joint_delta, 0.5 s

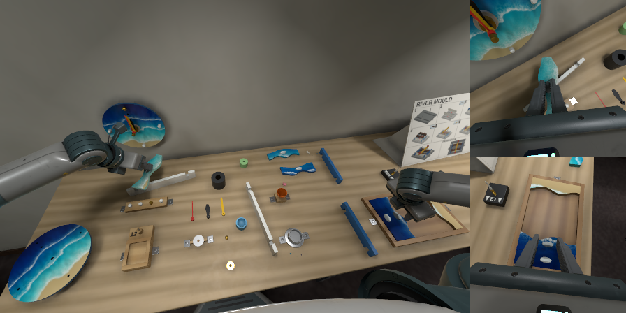R joints 59 92 -99 122 -139 77 136, 322 -666 58, 1 -52 -85, -100 -3 0, 42. L joints 59 56 -71 122 -127 72 44, 607 244 148, 45 -18 -88, -37 -93 0, 12. Torso joints 828. Base. Camera 131 -14 700, 65 -10 -76, -16 -99 0

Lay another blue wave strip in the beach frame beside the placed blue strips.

R546509591610520555309525 L500500500499500500500488 B500500500
